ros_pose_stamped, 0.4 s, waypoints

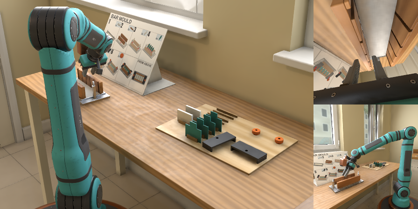R 309 534 859, -7 61 -79, -99 -12 0, 32. Camera -245 -1209 1561, 41 80 -43, 88 -47 -3
pose: {position: {x: 0.3090, y: 0.5342, z: 0.8591}, orientation: {x: -0.707, y: 0.628, z: 0.242, w: 0.216}}
gripper: {position: 0.0316}

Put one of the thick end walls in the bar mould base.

pose: {position: {x: 0.3279, y: 0.4998, z: 0.9039}, orientation: {x: -0.631, y: 0.701, z: 0.220, w: 0.249}}
gripper: {position: 0.0276}
